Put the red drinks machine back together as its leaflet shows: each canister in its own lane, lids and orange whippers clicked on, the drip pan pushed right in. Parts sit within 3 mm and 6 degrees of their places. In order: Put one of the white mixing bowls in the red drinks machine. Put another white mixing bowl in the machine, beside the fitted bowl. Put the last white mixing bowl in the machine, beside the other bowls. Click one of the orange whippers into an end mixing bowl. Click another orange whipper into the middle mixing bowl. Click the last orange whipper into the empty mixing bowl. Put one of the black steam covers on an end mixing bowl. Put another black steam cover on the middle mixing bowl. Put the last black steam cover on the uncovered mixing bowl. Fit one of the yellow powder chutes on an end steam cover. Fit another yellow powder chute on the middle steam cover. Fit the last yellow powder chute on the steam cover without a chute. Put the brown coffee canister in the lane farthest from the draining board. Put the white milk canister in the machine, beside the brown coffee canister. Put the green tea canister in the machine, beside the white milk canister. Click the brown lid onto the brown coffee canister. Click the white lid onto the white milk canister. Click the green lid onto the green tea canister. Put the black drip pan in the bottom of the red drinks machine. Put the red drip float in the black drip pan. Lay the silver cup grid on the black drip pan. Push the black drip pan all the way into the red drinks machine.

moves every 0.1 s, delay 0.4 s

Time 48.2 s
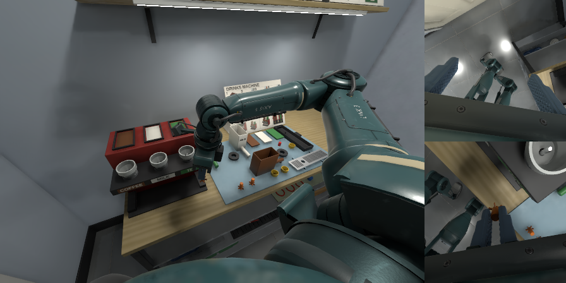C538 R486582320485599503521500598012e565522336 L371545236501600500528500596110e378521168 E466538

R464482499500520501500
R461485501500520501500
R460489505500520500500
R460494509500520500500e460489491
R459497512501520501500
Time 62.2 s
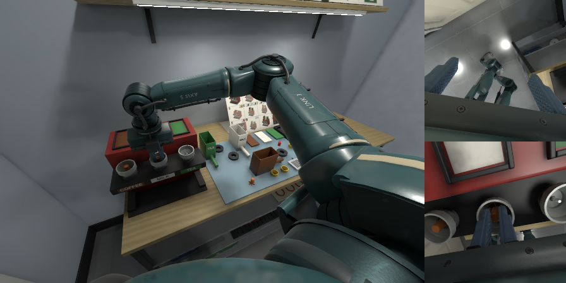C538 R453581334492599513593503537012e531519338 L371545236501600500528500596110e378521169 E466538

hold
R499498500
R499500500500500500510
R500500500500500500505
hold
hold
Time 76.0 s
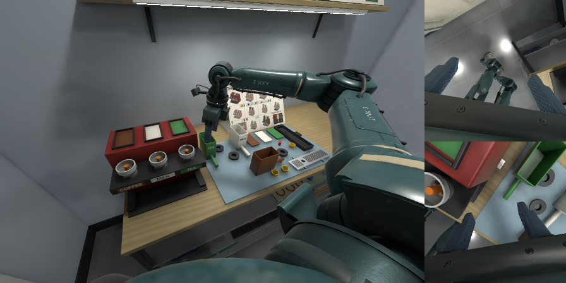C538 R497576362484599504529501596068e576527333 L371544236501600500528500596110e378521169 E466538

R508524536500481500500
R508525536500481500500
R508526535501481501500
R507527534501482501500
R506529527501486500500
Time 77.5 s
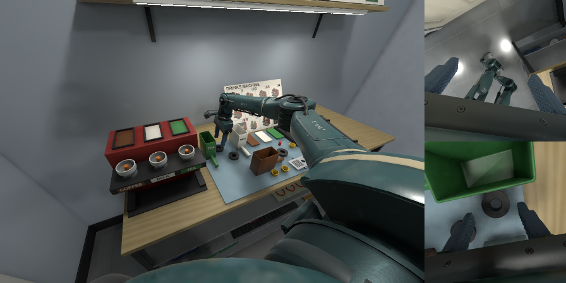C538 R506611397484598493463500593068e556543339 L371544236501600500528500596110e378521169 E466538

R499518500
R500516500
R500515500
R500510500
hold
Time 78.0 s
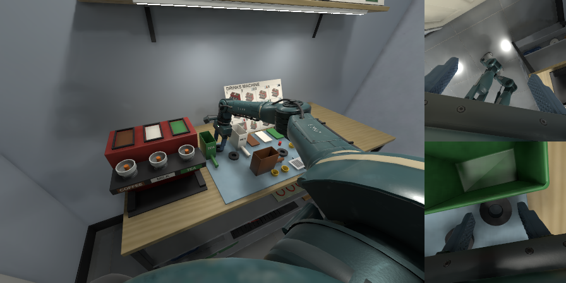C538 R505619397483598493463500593068e554547339 L371544236501600500528500596110e378521169 E466538

hold
R500499500500500500460
R500500500500500500460
R500500500500500500460
R500500500500500500460
R500500500500500500490
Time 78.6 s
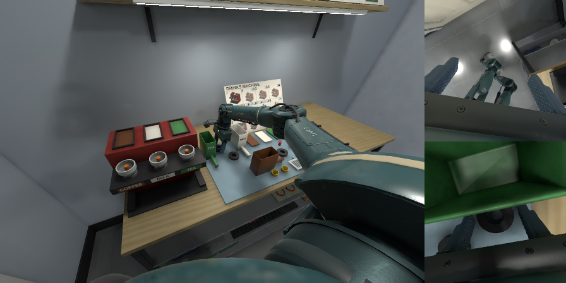C538 R505623397483598493463500593068e553549339 L371544236501600500528500596110e378521169 E466538

R500500500500500500490
R500498500500500500490
R500490500e502491501
R500481500
R500476500
R500478500
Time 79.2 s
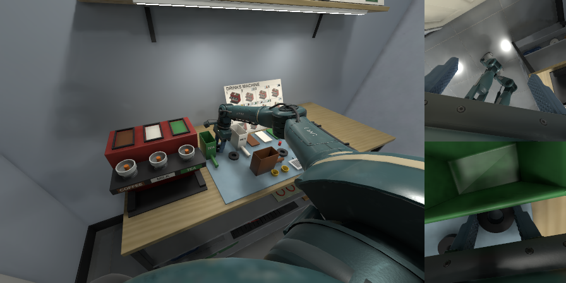C538 R505623397483598493463500593053e553549339 L371544236501600500528500596110e378521169 E466538

R500486501
hold
hold
hold
hold
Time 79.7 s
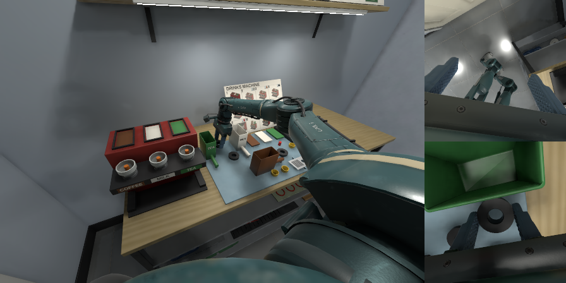C538 R505613397483598494463500593053e555543340 L371544236501600500528500596110e378521169 E466538

hold
R500483500
R500467500
R500458500
R499459499
R495458496500503500500
R490457491500506500500
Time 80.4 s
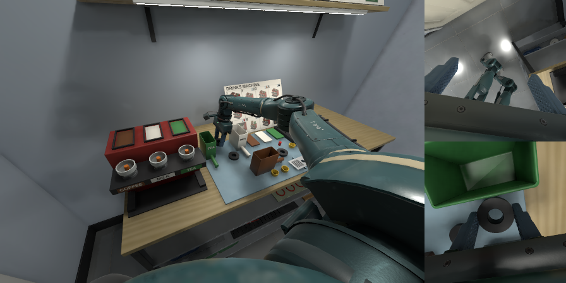C538 R505608397483598493463500593053e557540339 L371544236501600500528500596110e378521168 E466538

R484458484500510500500
R477459478500514500500
R473461475500516500500
R471462473499517500500e497480498
R470463472499517500500
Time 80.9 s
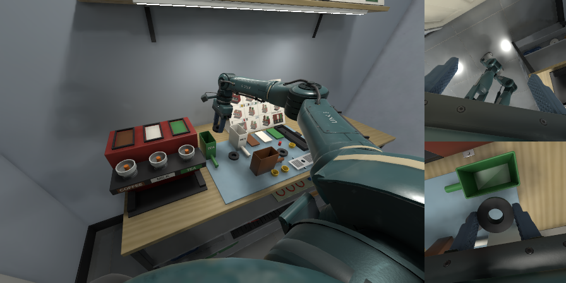C538 R502586394482598495468499595053e560531339 L371544236501600500528500596110e378521169 E466538

R470464472500518500500
R470465471500518500500
R469466471499519500500
R469469470499519500500
R468473470500519500500
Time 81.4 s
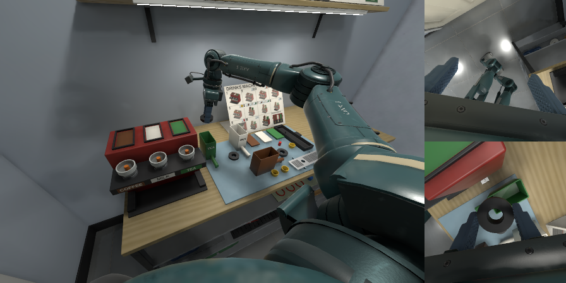C538 R488566381482598500498500600053e558521338 L371545236501600500528500596110e378521168 E466538

R468478470500519500500e479481496
R469483470500519500500e478481495
R469488470500519501500
R469493470500520501500
R469497470500519500500
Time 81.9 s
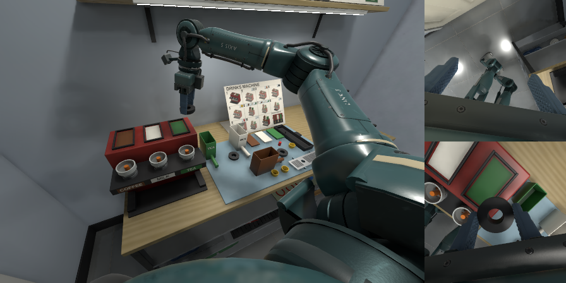C538 R472550365483598505531500595053e548512336 L371545236501600500528500596110e378521168 E466538

R468501469500519500500
R468505469500519500500
R469508470500519501500
R470509470500519501500
R470511470500519501500e467493487
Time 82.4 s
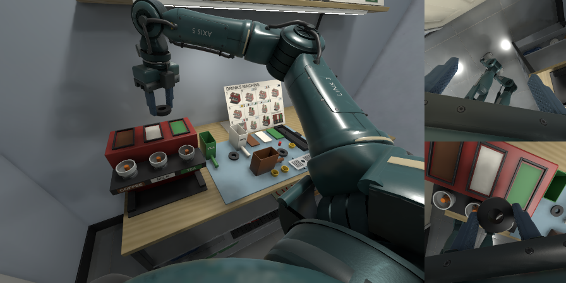C538 R455545349486598511562501578053e535505333 L371545236501600500528500596110e378521168 E466538

R470513471500519500500
R472516472500517500500
R480522480499512501500
R489528489500507501500
R496529496500503500500
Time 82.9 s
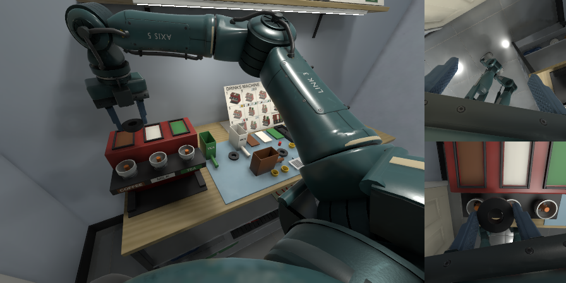C538 R439550332490598515585501552053e517502327 L371544236501600500528500596110e378521169 E466538

R499527499500501500500
R500526499
R501525500
R501516500
R500505501
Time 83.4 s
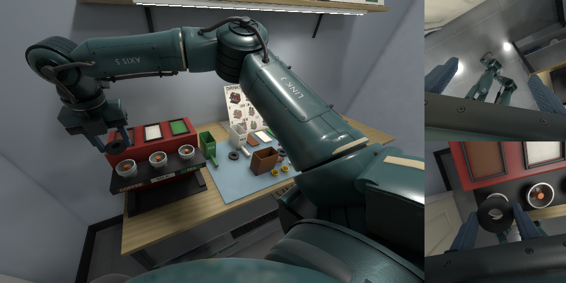C538 R431563325492598516593501537053e510506326 L371544236501600500528500596110e378521168 E466538

R500500500
hold
hold
R499502499
R499506498500500499500
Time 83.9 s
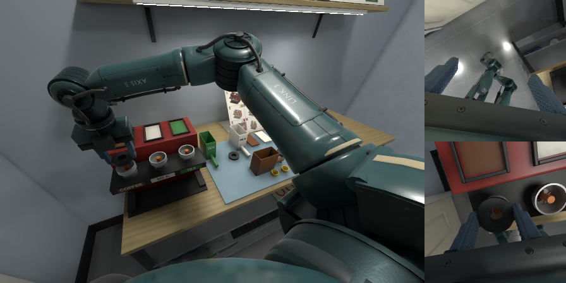C538 R431571325492598516593502537053e509509328 L371544236501600500528500596110e378521169 E466538

R500509498
R500511499
R500511499
R500510500
R500507500
hold
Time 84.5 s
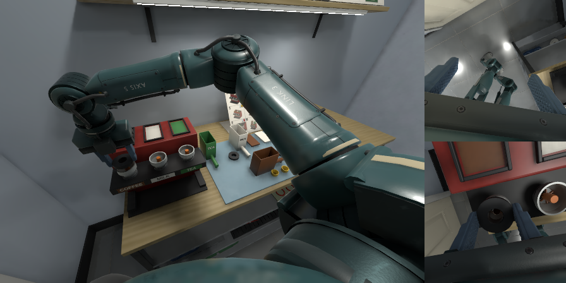C538 R431574324493598516593501537053e509511328 L371544236501600500528500596110e378521169 E466538

hold
R500503500499500499512
hold
hold
hold
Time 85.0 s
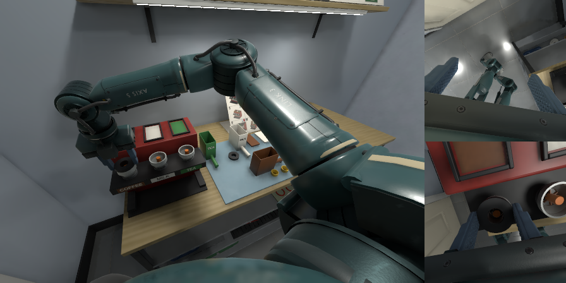C538 R431577324492598516593501537053e508512328 L371544236501600500528500596110e378521169 E466538

R500496500
R500483500
R502470502
R513467509501505500500
R526472517502511500503
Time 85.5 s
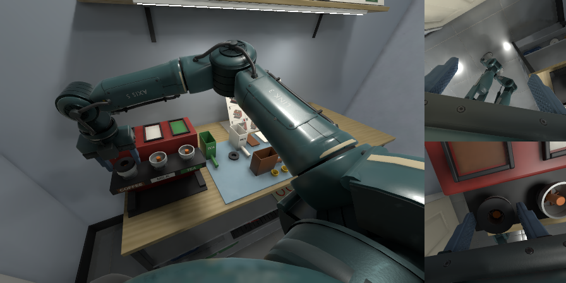C538 R431577324493599515593501537065e508512328 L371544236501600500528500596110e378521169 E466538

R537480524502515499500e532483506
R543487528502517499500
R546489529503518499500
R547490529503519499500
R546491529503519499500
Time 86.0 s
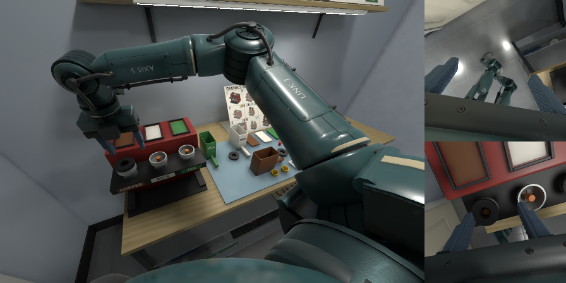C538 R441563331496598518597500525068e517504329 L371544236501600500528500596110e378521168 E466538

R546493530503519498500
R546496530502518498500
R546500529502518499500
R547505529503518499500e534503500
R546510528503518499500e531505499
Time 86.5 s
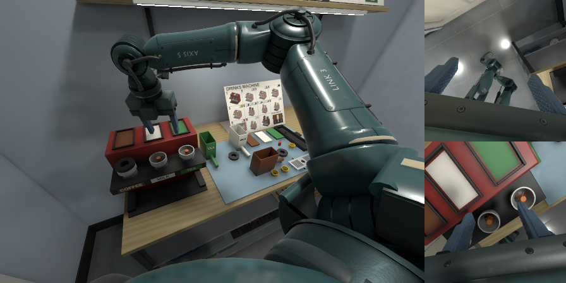C538 R465558346504597523600498491068e538501332 L371545236501600500528500596110e378521168 E466538

R544516527503518499500e528509500
R542522526502517499500
R540527524502516499500
R538531523503515499500
R535535521503514498500
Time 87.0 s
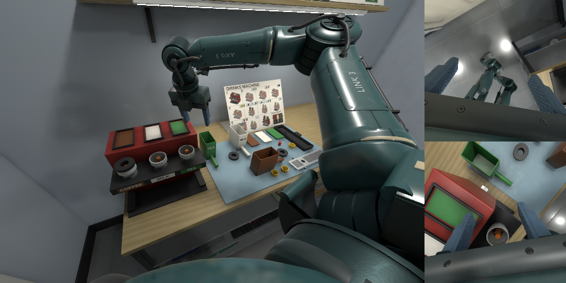C538 R489562361513596524591498458068e555504332 L371544236501600500528500596110e378521169 E466538

R533538520502513499500e517524503
R532540520502513499500e515526503
R532539519502512499500
R530539518502512499500e511525502
R528538516502511500500
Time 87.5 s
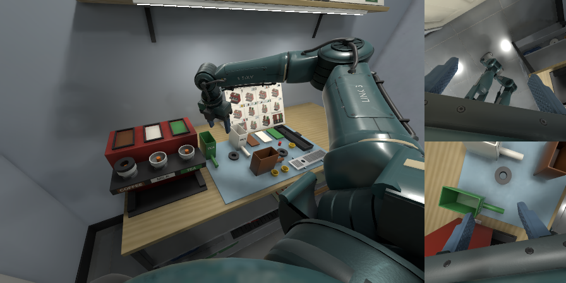C538 R509579373521595523576498435068e566514334 L371544236501600500528500596110e378521169 E466538

R521537512501508500500
R512534507501504500500
R505530503
R502526501
R500515500500500500500
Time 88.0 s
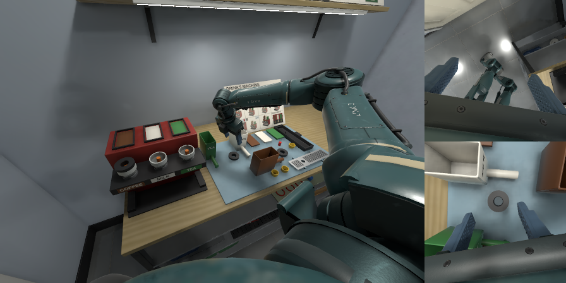C538 R524600382527594520561500421068e571526334 L371544236501600500528500596110e378521168 E466538

hold
R499500500
hold
R500502500
R501510500501500501500
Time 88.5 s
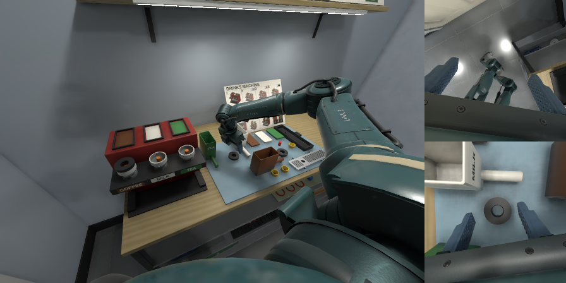C538 R525610383527594520560500420068e570530336 L371545236501600500528500596110e378521168 E466538

R501519500502500501500
R501522500
R500519500e499512501
R500516500
R500515500
R500510500
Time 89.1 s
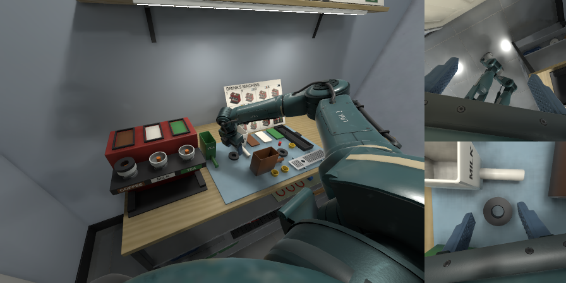C538 R525616383526594522560502420068e569533336 L371544236501600500528500596110e378521168 E466538

hold
hold
R500499500500500501460
R500499500500500500460
R500500500500500500460
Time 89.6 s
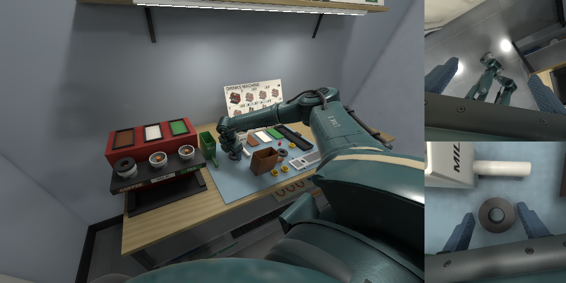C538 R525623383526594522560502420068e568537336 L371545236501600500528500596110e378521168 E466538

R500500500500500500460
R500499500500500500490
R500491500500500500490
R499481500500500500490
R500476500
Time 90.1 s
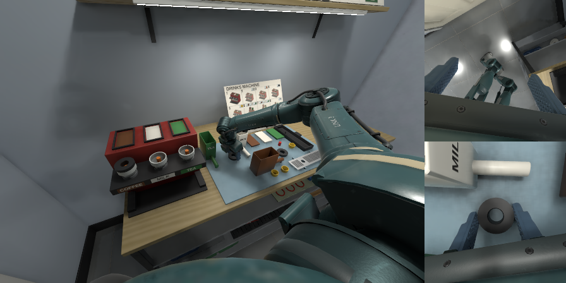C538 R525623383526594522560502420053e568537336 L371545236501600500528500596110e378521168 E466538

R500478500
R500487500
R500495500
hold
hold
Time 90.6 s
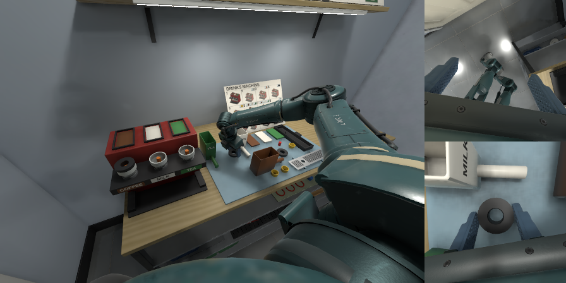C538 R525615383526594522561502420053e571534335 L371545236501600500528500596110e378521168 E466538

R490485488500494500500
R479469476500488500500
R474461470500485500500
R476463471499486500500e500485498
R476463471499485500500e499483498
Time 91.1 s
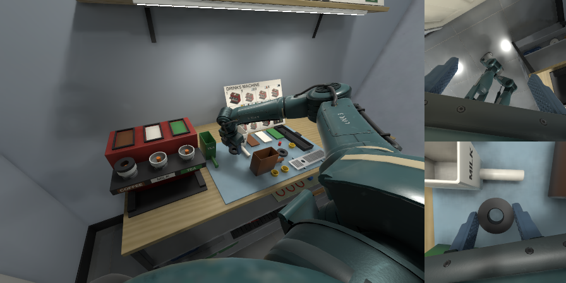C538 R524611381525594523563502422053e572532335 L371545236501600500528500596110e378521168 E466538

R475463470500485499500
R475462470500485499500
R475463471499485500500
R474463471499485500500
R473465470499485500500
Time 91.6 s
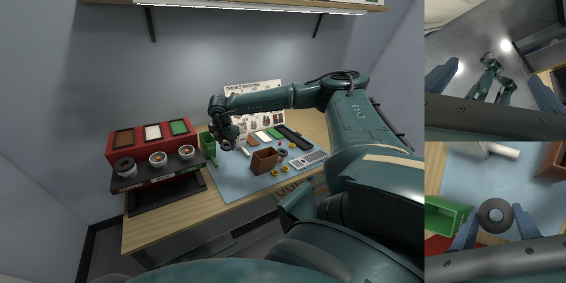C538 R511590365518594530582502442053e573524334 L371544236501600500528500596110e378521168 E466538

R471467471500484500500e482479500
R468468471500482500500
R466471473499482500500
R465477476499482500500
R463485480500482500500
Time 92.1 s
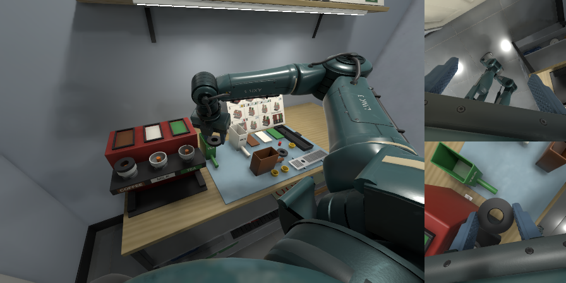C538 R497571350510594533595502468053e566515334 L371545236501600500528500596110e378521168 E466538

R461491483500481500500
R459500487500481500500
R458508491500482500500e468499502
R456514494500482500500e466502502
R458516496500482500500e468507502
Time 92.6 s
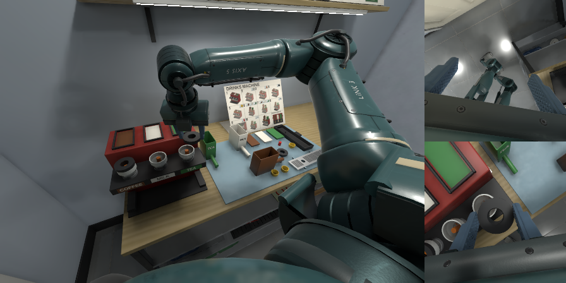C538 R478560337499594535600501501053e552508335 L371544236501600500528500596110e378521169 E466538

R466520497500485500500e474510502
R475522498500489501500e481511502
R486515499500494501500
R496506500
R500501500
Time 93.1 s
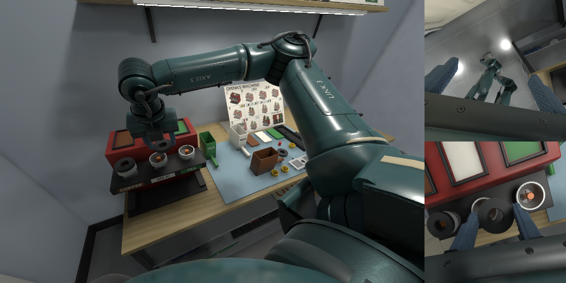C538 R457567334489594532595500533053e535510336 L371545236501600500528500596110e378521168 E466538

hold
hold
R501503501499500501500
R501506501
R501508501
R500508500
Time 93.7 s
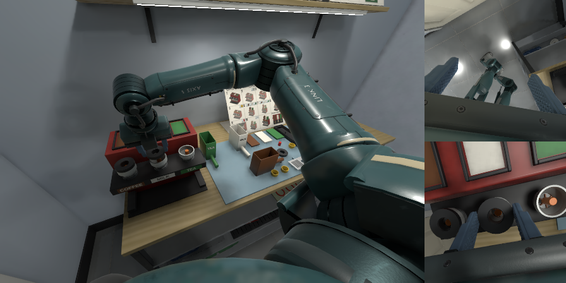C538 R453572334487594532593501538053e532512336 L371545236501600500528500596110e378521168 E466538

R500508500
R500508500
R500505500
hold
hold
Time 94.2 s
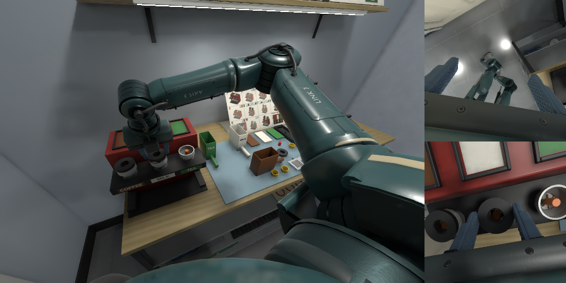C538 R453575334486594531593502537053e533514337 L371545236501600500528500596110e378521168 E466538

R501502500500500500512
hold
hold
hold
R500491500
R501475500499501500500
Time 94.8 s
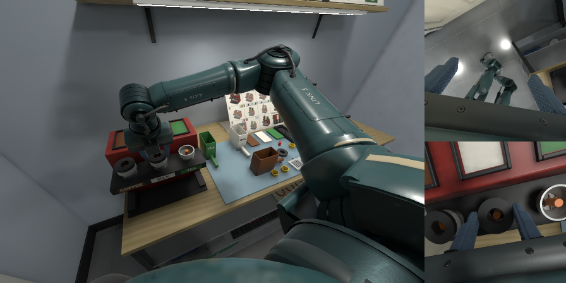C538 R453577334485594531593502537061e533515337 L371545236501600500528500596110e378521168 E466538

R514472502499505500500
R536483506499511500500
R551496509498515500503
R556500509498516501500e549501498
R556500508498517500500
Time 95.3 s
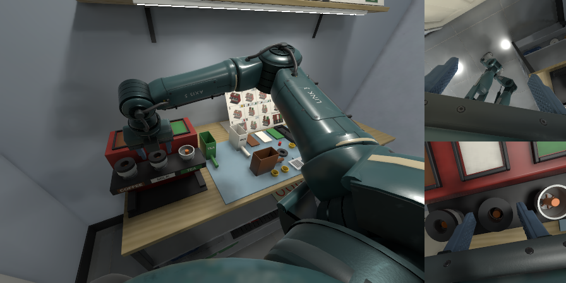C538 R454570334486594531593502536065e535512336 L371545236501600500528500596110e378521168 E466538

R556500508498517500500
R556501509498517500500
R556502510498517500500
R555503511498517500500
R555504512498517500500
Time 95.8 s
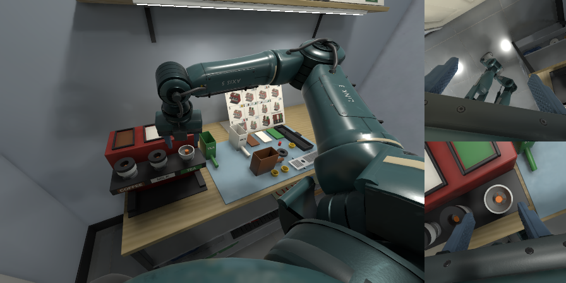C538 R481568338493595531599504509068e561513335 L371545236501600500528500596110e378521168 E466538

R554506513498517500500
R553509516498517500500
R552512518498517500500
R551513519498517500500
R549515520498516500500
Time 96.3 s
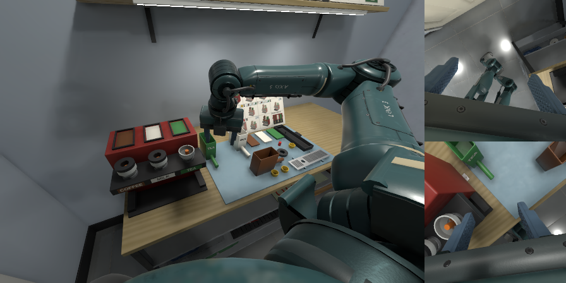C538 R510569344501596528598505479068e586523326 L371545236501600500528500596110e378521168 E466538

R547517522498516500500
R546519524498516500500
R544520525498516500500
R543522526498515500500
R541523527499515499500
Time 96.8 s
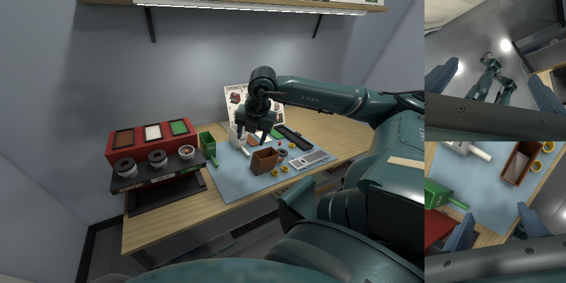C538 R537576354508597523587505450068e602535312 L371545236501600500528500596110e378521168 E466538

R540524528499515500500
R540524528499514500500
R540525528499514500500
R539524528499515500500
R538524528499515500500
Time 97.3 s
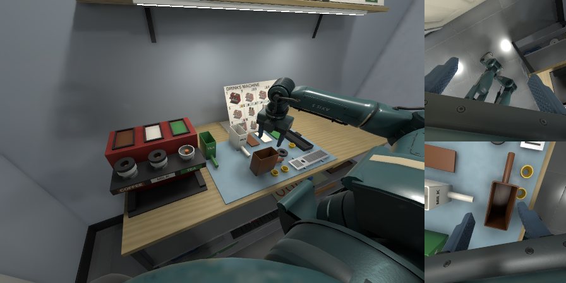C538 R560588368513598516569503427068e607538307 L371545236501600500528500596110e378521168 E466538

R537525527499514500500
R531526523499511500500
R521527517500508500500
R510521509501504500500
R503510504
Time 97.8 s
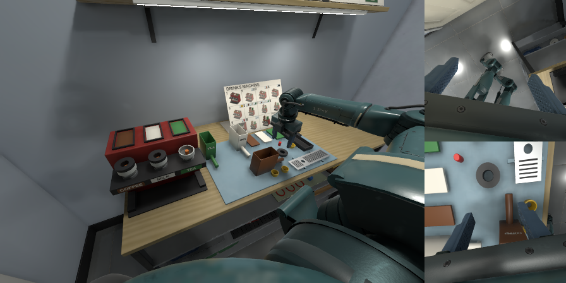C538 R581601382516598509547501412068e604538311 L371545236501600500528500596110e378521168 E466538

R500502501500500500500
hold
hold
R500511502501500501500
R501521503
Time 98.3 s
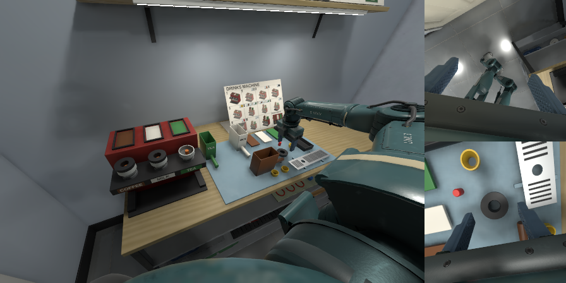C538 R589611388516598507537500407068e600538315 L371545236501600500528500596110e378521168 E466538

R501523502500500501500
R499518501
R500517500
R500515500
R500510500
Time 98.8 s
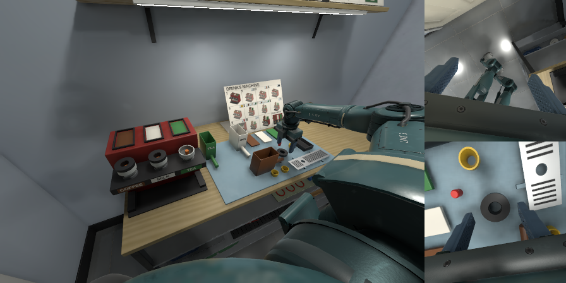C538 R590616389515599507537501407068e599539317 L371545236501600500528500596110e378521168 E466538

hold
hold
R500500500500500500460
R500500500500500500460
R500500500500500500460
